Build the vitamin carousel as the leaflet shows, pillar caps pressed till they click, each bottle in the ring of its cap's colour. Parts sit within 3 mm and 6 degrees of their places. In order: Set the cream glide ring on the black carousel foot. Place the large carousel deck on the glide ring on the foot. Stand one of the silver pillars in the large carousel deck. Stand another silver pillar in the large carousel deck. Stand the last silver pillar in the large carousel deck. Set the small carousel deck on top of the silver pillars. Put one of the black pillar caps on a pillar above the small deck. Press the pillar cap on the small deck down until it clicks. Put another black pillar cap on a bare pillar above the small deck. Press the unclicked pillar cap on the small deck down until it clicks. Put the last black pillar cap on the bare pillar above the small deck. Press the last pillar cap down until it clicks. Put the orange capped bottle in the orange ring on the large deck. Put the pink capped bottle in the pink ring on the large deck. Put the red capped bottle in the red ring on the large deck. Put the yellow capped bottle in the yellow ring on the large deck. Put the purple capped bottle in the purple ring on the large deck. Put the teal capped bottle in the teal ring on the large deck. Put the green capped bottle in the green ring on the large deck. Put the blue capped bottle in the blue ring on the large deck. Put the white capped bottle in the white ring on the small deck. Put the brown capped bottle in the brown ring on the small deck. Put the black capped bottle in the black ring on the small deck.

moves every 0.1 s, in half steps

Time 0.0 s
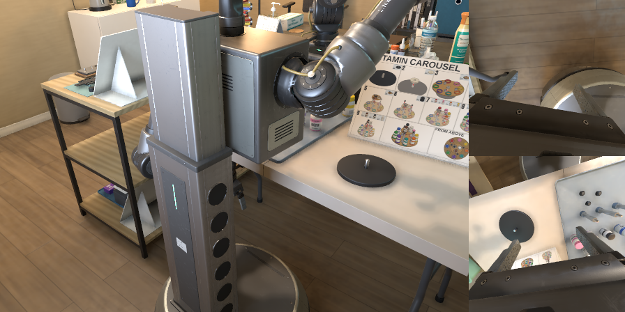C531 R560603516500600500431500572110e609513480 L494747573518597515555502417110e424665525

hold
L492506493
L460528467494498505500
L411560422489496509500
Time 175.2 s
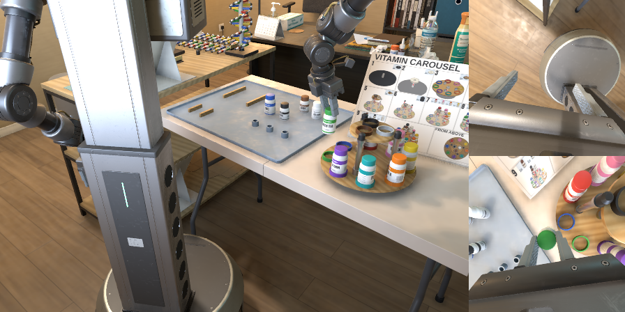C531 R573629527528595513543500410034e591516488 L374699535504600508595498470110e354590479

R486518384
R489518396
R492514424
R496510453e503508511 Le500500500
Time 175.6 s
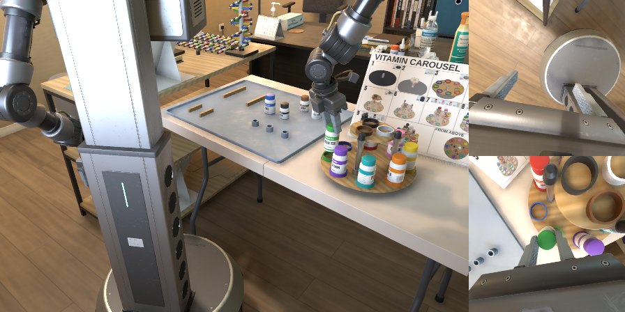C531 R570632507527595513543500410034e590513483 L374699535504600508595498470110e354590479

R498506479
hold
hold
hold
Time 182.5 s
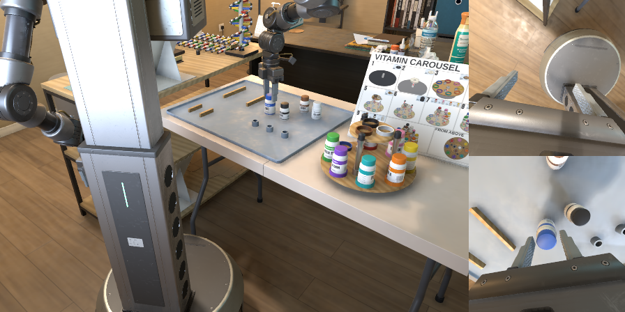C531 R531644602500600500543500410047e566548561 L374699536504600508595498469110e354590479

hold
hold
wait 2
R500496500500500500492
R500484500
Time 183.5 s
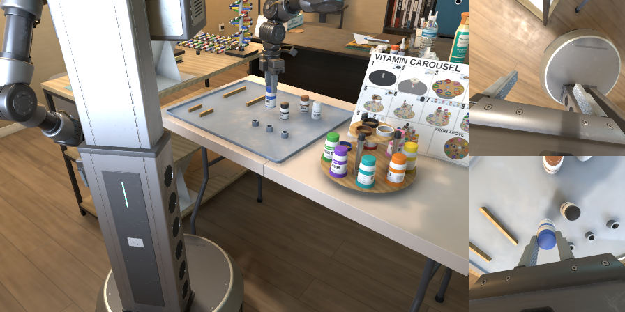C531 R532634600500600500541500409034e570541560 L374699536504600508595498470110e354590479

R526414424500520500500e554410460
R534448398497522501500e559436433
R539478382497524501500e557464413
R545504376497524501500e551488399
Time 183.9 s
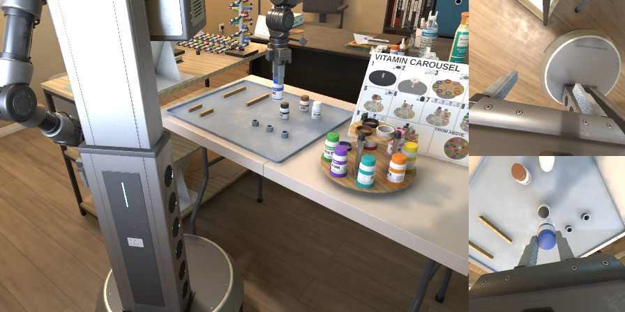C531 R538622583500600500528500404034e581528549 L374699536504600508595498470110e354590479

R548514379500524500500
R554518383500522500500
R559518384500522500500
R565516386498522499500
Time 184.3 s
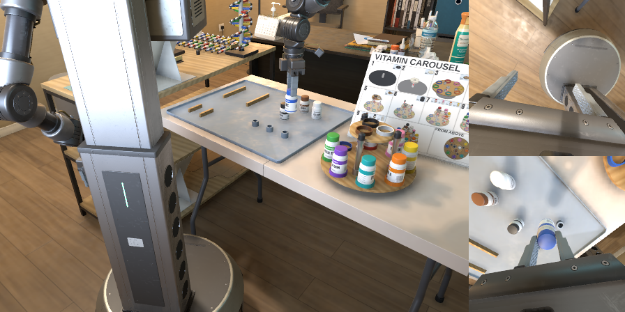C531 R548625561500600500513500401034e589527526 L374699536504600508595498469110e354590479

R570516392500524500500
R575516396500522500500
R580516399500522500500
R586516401500522500500
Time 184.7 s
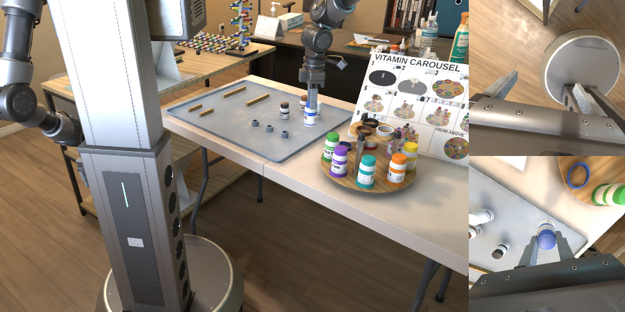C531 R562629541500600500498500400034e592521502 L374699535504600508595498469110e354590479

R586518405500524500500
R586518412500522500500
R577516421500520500500
R558512441500514500500
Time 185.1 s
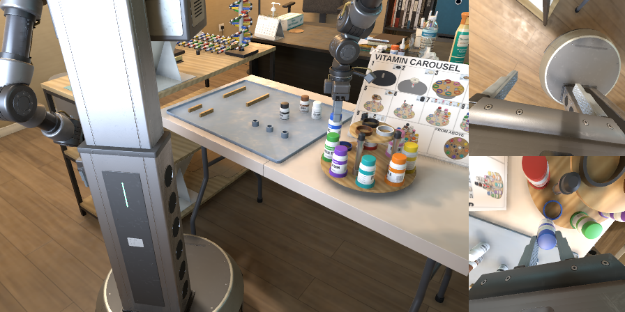C531 R578632524499600500484500401034e591514487 L374699535504600508595498470110e354590479

R540510460501510498500
R518506483
R506502494
hold
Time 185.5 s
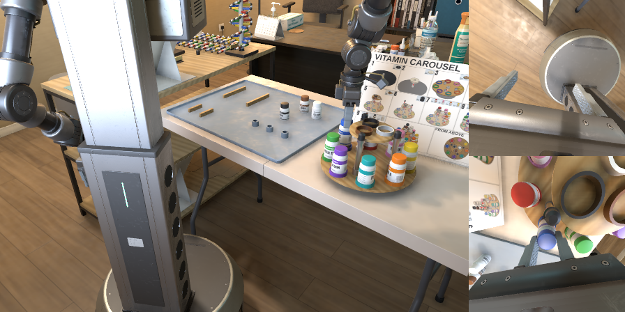C531 R583634519500600500479500402034e590512484 L374699535504600508595499470110e354590479

hold
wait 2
R497498501
hold
hold
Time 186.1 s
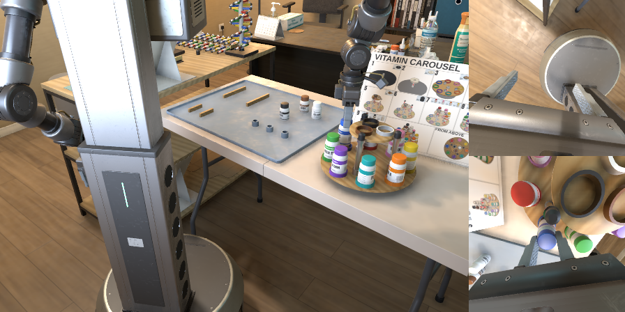C531 R583634519500600500479500402034e590512484 L374699536504600508595498470110e354590479

hold
R500500500
R500504500
R503508499
R503510499
R501512498
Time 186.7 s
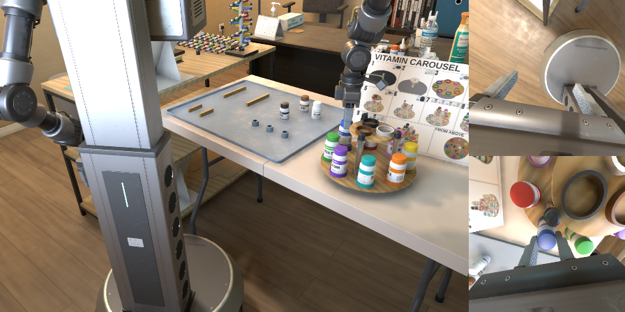C531 R583635519500600500479500402034e590513485 L374699536504600508595498470110e354590479

R500512500
R500514500
R500512500500500500512
R498508499
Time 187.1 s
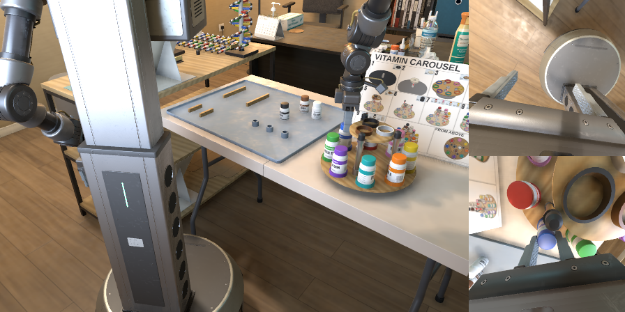C531 R583638518500600500479500402035e591514487 L374699535504600508595498469110e354590479

hold
R500500500
hold
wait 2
R500488500
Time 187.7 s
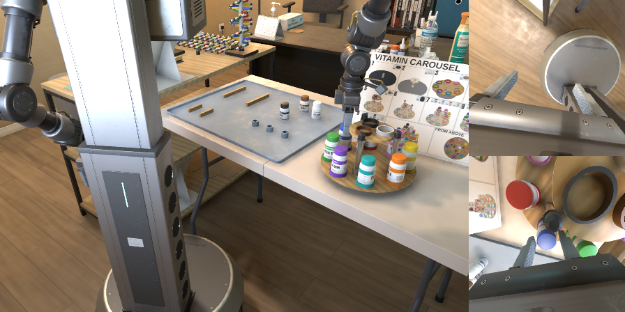C531 R583638519500600500479500402046e591514487 L374699535504600508595498469110e354590479

R499474504
R498460520500502500500
R494456540500504500500
R492468573500508500500
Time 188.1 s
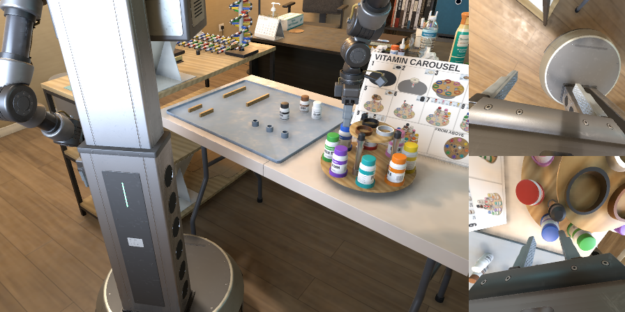C531 R583632522500600500478500402046e590512485 L374699535504600508595499469110e354590479

R490488598500510500500
R487506615497512501500
R488514618497512501500
R486518617500512500500
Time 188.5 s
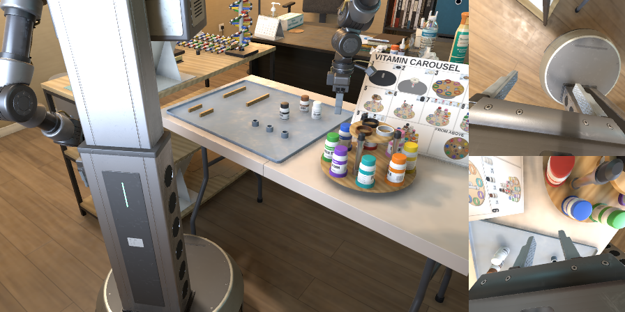C531 R581631542499600499471499404046e592519498 L374699536504600508595499470110e354590479

R487518615501512498500e498540600
R485518615501512498500e492538606
R487518615500512500500e487532609
R487522615500512500500
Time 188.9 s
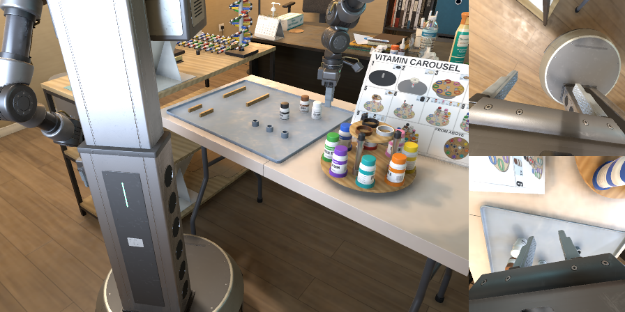C531 R578635563499600500464500407046e591527517 L374699535504600508595498469110e354590479

R487522615500512500500
R485522607501512498500
R488520593501510498500
R491518568501506498500
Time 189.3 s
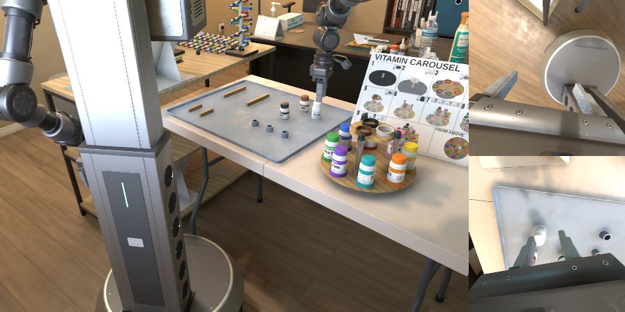C531 R575639584500600500456499410046e585533536 L374699536504600508595498470110e354590478

R495514542500504500500
R498508518
hold
R500500500
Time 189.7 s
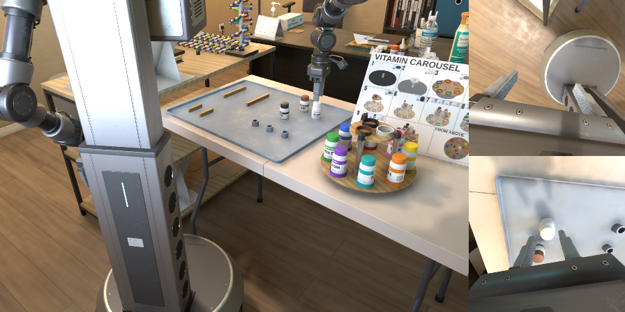C531 R575641589499600499455499411046e583535541 L374699536504600508595498469110e354590478

hold
hold
R500508500
R500516500
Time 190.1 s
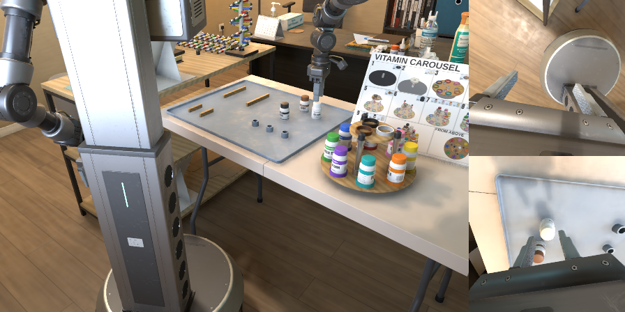C531 R575642589500600500455499411046e583535541 L374699536504600508595498470110e354590478

R499528497501500498500
R498534499
R501530498
R500522500
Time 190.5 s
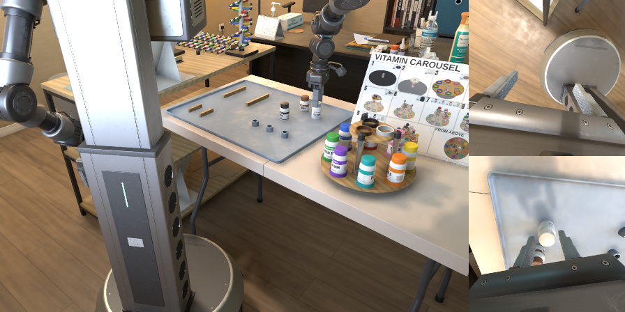C531 R575647589500600500455500411046e581539542 L374699536504600508595498470110e354590478

R500510500
hold
hold
R500500500500500500478
hold
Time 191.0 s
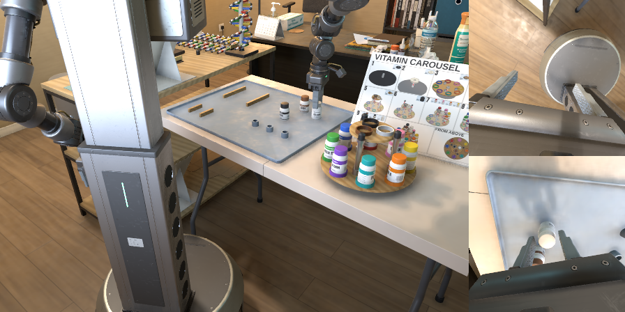C531 R575648589500600500455500411046e581539543 L374699535504600508595498470110e354590478

hold
hold
hold
hold
R501492498
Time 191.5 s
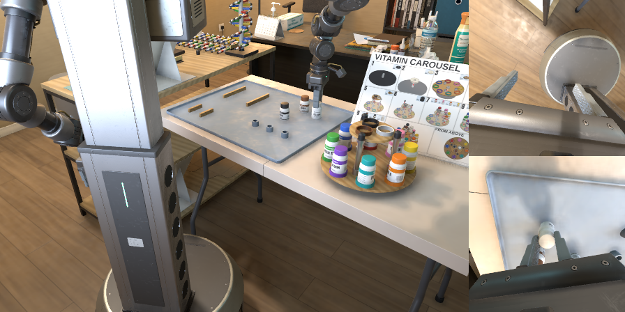C531 R575648589500600500455500411029e581539543 L374699536504600508595498470110e354590478

R501480496500500500492
R502458486
R506436468
R513420445502500501504
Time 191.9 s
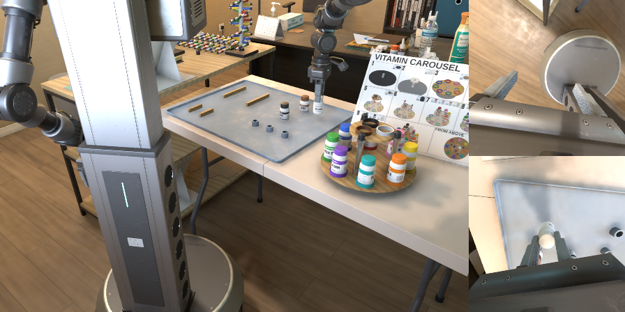C531 R575640585501600500455500411028e584535538 L374699536504600507595498470110e354590478

R520418424
R524422409
R525430401
R526436397
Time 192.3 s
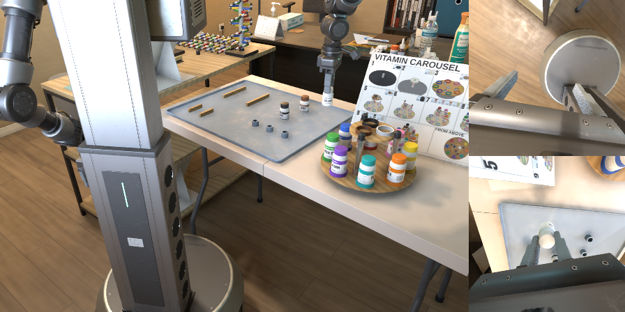C531 R580625568501600501455501411029e591525520 L374699535504600508595499469110e354590478

R527440395497500501500
R527444393
R528448391
R528452389
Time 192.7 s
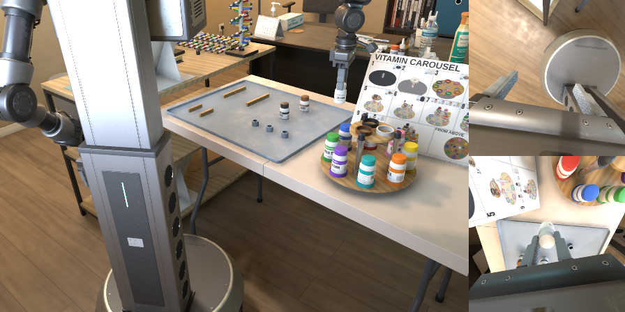C531 R586615548500600500455500411029e592516498 L374699536504600508595498470110e354590478

R529456388
R529462388e475464385
R530466386e466472387
R530472386
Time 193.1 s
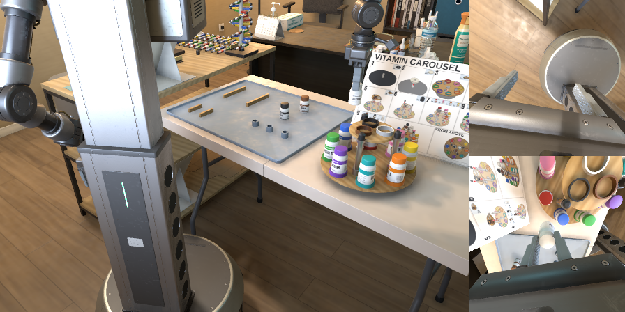C531 R591607526500600500455500411029e588509476 L374699536504600508595498470110e354590478

R530476384
R531482382
R531486380
R530496386e452478424
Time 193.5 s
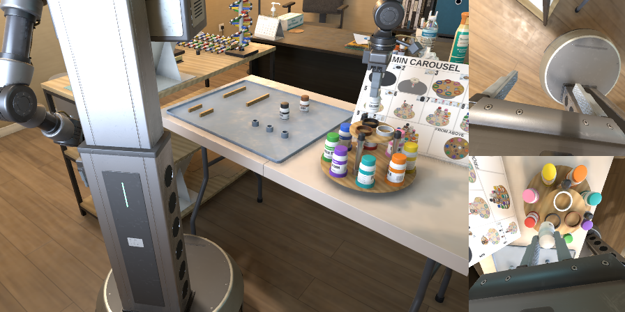C531 R597604504500600500455500411029e579502458 L374699535504600508595498469110e354590478

R527510395
R521522419
R514530448
R507524479
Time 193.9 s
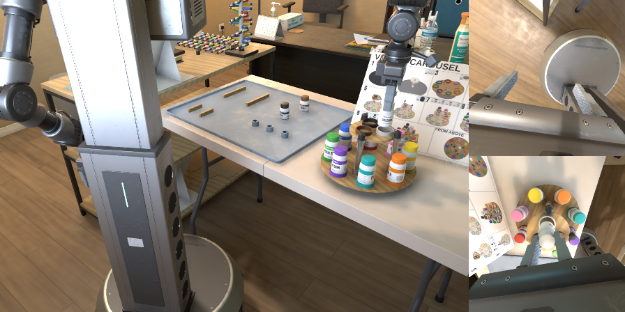C531 R601608490500600500455500411029e573501450 L374699535504600508595499469110e354590479

hold
hold
hold
hold
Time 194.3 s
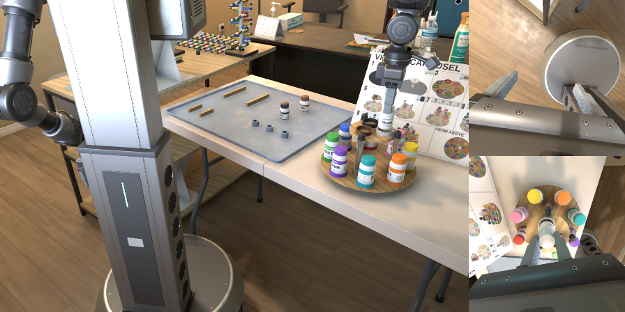C531 R601609490500600500455500411029e574502450 L374699536504600508595498470110e354590479

R500500500
R503504499
R503508499498500499500
R503510499
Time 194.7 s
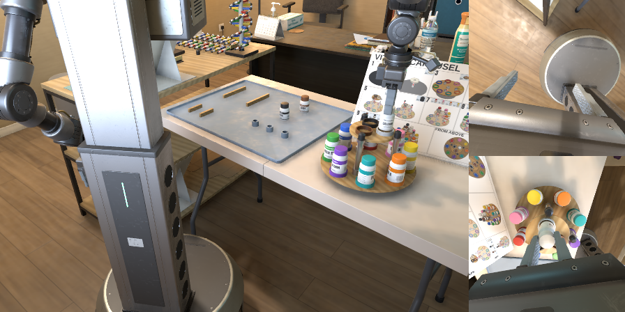C531 R602610489500600500455500411029e574502450 L374699535504600508595498469110e354590479

R500512500
R500512500
R500512500
R500512500500500500512
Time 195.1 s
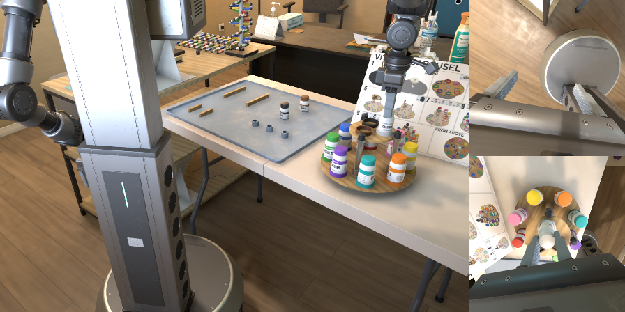C531 R602613489500600499455500411029e575503451 L374699535504600508595498469110e354590479

hold
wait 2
R498500499
hold
hold
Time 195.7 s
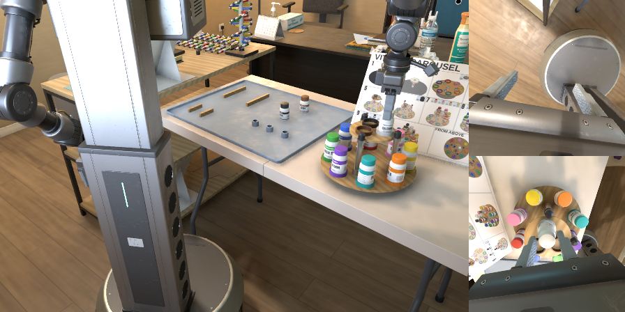C531 R602614489500600499455499411041e575503452 L374699535504600508595498470110e354590479

hold
R500486500
R499472504
R493458523
R485458548e504496508
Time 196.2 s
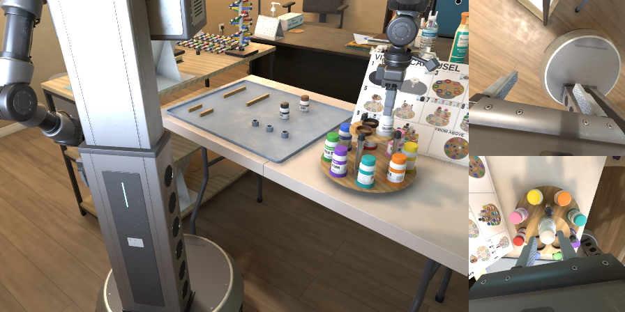C531 R602610490500600499455499411041e574501451 L374699535504600508595499469110e354590479

R477474581
R470498604
R465514617500500500500
R465522619500500500504
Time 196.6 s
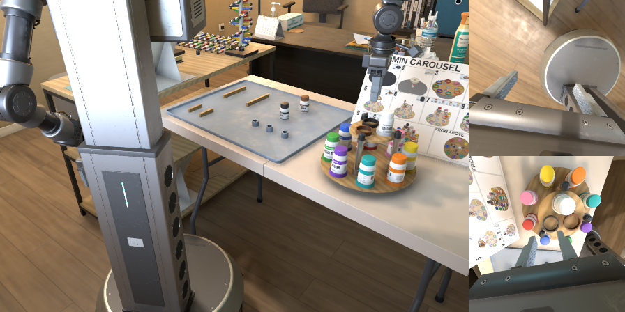C531 R596607508500600499455500411041e580504460 L374699535504600508595498470110e354590478

R465524619
R463526618
R463528618
R465530617
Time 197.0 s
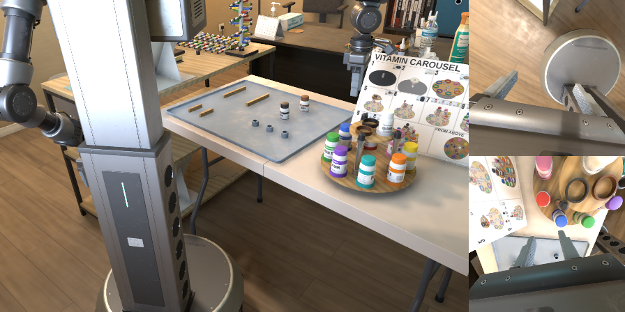C531 R589612530501600499455500411045e589510479 L374699535504600508595498469110e354590478

R465532617
R466534615
R466536615
R467538613e502532622
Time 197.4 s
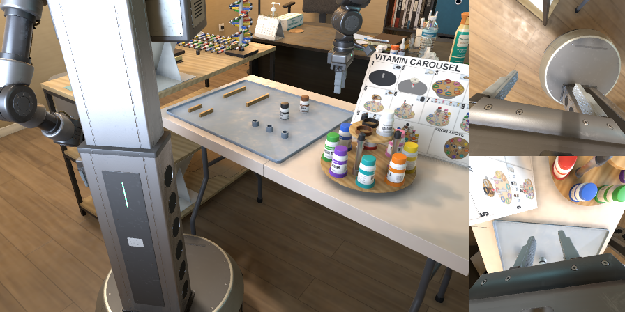C531 R582618552500600499455499411045e592518502 L374699536504600508595499469110e354590478

R465538613
R466538615
R465542611502500501500
R467544613
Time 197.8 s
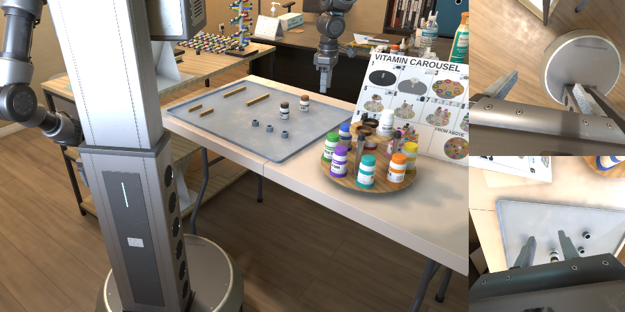C531 R576626574500600499455499411045e590525525 L374699536504600508595498469110e354590479

R467546611
R465546611
R468544603
R471540594e448530591
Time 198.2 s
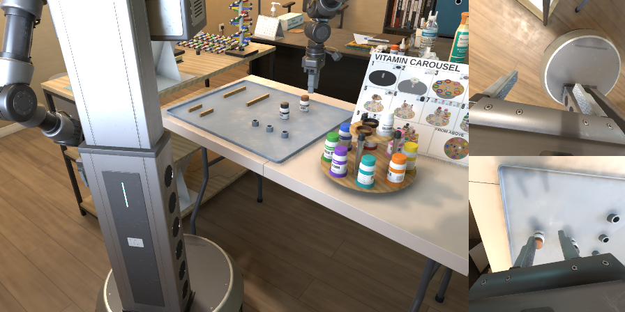C531 R569635595500600500455500411045e582533545 L374699536504600508595498470110e354590479

R478534569e458522568
R488524544
R497512518
hold
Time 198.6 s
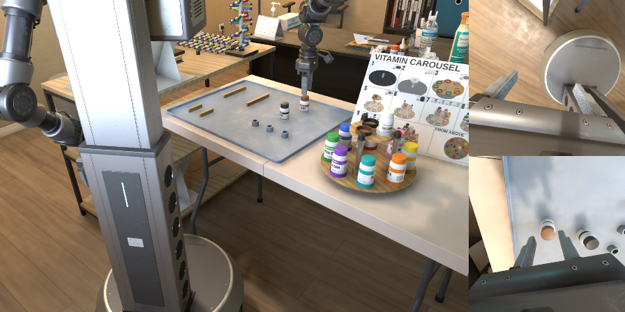C531 R566640605500600500455500411045e575536555 L374699536504600508595498470110e354590479

hold
hold
hold
R498508499
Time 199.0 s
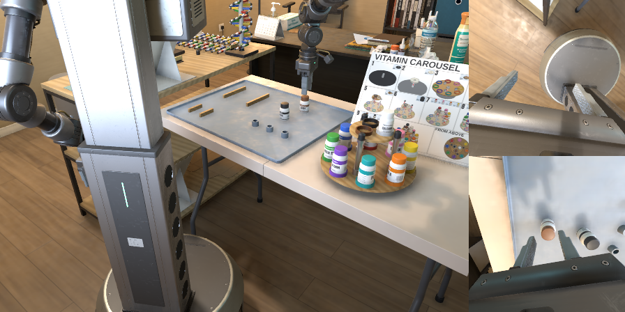C531 R566640605500600500455500411045e575536555 L374699536504600508595498469110e354590479

R496516499
R494530498
R496536501
R498536499
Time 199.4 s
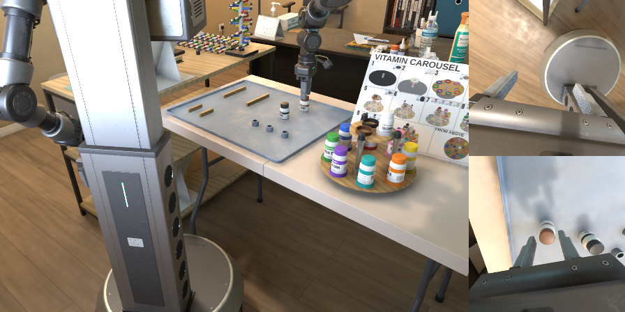C531 R565646605500600500455500411045e574539556 L374699535504600508595498469110e354590479

R497524501
R500512500
hold
hold
